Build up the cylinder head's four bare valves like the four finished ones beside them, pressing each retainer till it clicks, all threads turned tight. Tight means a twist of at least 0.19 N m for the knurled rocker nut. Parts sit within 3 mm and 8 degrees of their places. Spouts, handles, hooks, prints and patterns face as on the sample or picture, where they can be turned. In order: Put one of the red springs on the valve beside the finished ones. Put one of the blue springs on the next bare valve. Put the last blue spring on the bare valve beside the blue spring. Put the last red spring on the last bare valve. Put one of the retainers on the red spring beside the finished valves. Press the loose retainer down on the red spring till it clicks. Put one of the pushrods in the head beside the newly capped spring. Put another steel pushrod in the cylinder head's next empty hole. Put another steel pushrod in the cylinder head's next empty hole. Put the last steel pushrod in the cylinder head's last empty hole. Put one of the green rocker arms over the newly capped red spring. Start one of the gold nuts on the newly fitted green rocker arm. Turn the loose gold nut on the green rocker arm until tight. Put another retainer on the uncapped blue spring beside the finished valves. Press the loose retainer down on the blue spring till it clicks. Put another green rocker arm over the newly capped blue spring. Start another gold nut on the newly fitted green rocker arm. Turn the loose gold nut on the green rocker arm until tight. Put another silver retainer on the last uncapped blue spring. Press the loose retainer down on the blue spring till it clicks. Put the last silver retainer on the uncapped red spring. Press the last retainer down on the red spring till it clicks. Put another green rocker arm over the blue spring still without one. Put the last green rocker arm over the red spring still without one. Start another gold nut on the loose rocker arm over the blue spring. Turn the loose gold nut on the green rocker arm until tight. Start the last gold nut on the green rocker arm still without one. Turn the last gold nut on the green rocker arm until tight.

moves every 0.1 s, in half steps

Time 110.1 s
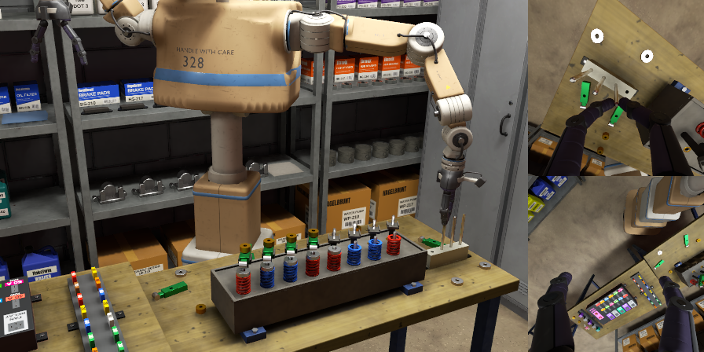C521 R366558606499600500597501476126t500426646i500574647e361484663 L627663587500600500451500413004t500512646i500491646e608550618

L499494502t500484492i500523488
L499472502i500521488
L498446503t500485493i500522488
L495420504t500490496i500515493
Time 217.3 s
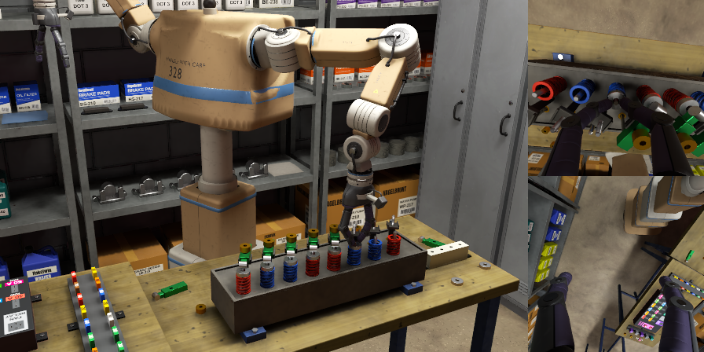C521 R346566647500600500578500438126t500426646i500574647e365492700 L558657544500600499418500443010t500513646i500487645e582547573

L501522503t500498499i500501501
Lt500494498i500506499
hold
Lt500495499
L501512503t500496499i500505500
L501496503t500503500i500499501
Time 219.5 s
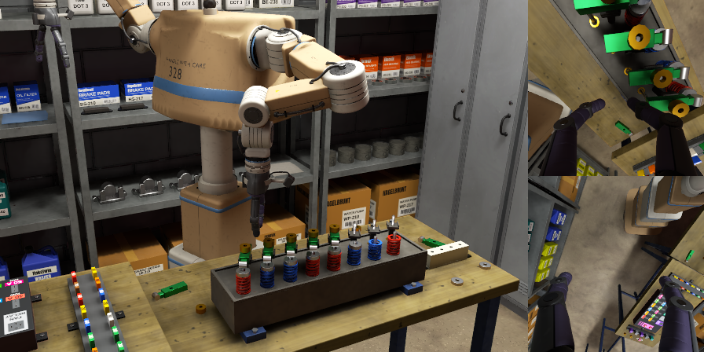C521 R346565646499600500578501438126t500426646i500574647e365492700 L495651546500600500490500401032t500525646i500476646e543562537

L405536505500460500500e385506467
L407536504500462500500
L406542503499462502500
L409544505499462502500
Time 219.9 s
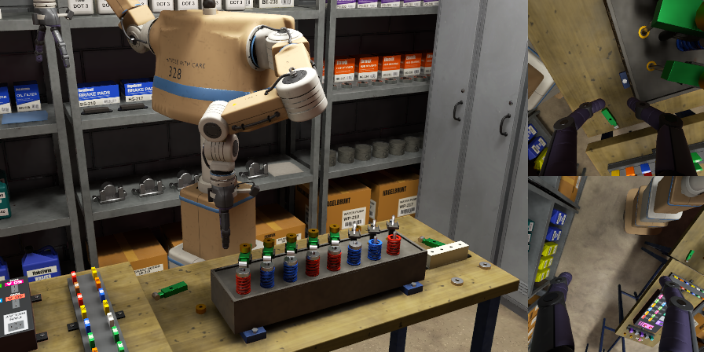C521 R346566647499600500578501438126t500426646i500574647e365492700 L475660546501600500518500402032t500525646i500476646e520566532

L409548505499462502500
L412552505499464502500
L417552504499466502500
L423554503499468502500
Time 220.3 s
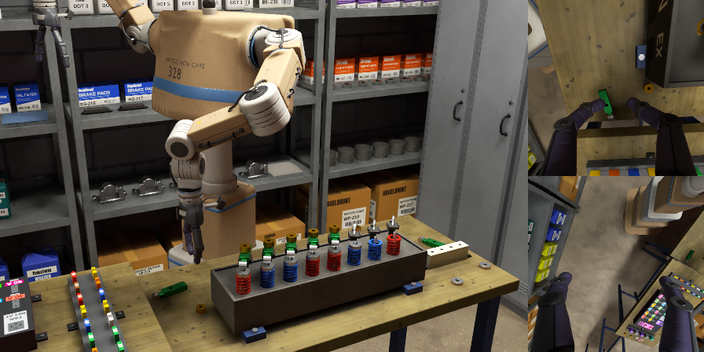C521 R346566647499600500578501438126t500426646i500574647e365492700 L455671547501600500544500410032t500525646i500476646e500575536

L433556502499472502500
L447554503499478502500
L462550503499484502500
L478544500499490502500
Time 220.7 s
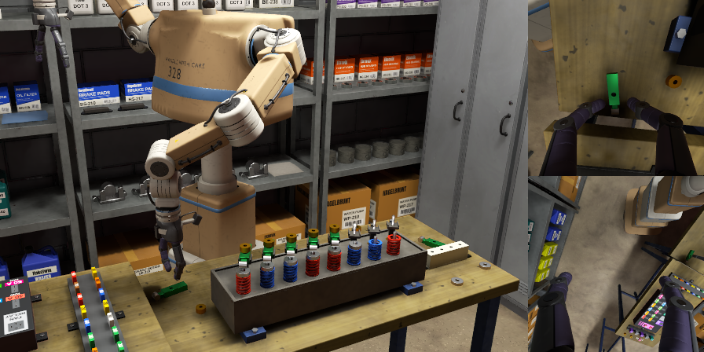C521 R346566647499600500578501438126t500426646i500574647e365492700 L443683547501600500559500419032t500525646i500476646e487583544

L490532500
hold
hold
L504498501499500502500
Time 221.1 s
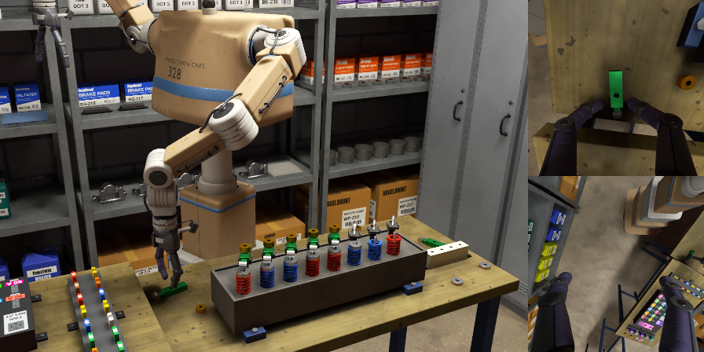C521 R346566647500600500578501438126t500426646i500574647e365492700 L441688547500600500561500421032t500525646i500476646e485586547

hold
hold
hold
hold
L506498499
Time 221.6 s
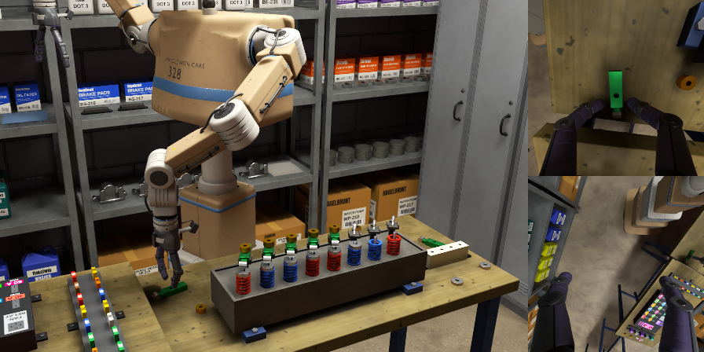C521 R346566647500600500578501438126t500426646i500574647e365492700 L441688547500600500561500421032t500525646i500476646e485586547

hold
hold
hold
L503510502
L503524502
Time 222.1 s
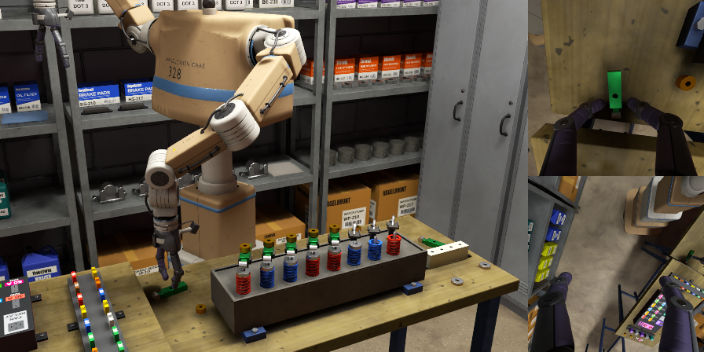C521 R346566647500600500578501438126t500426646i500574647e365492700 L442689547500600500561500421032t500525646i500476646e485586547

L502528504
L501520503
L503510502
hold
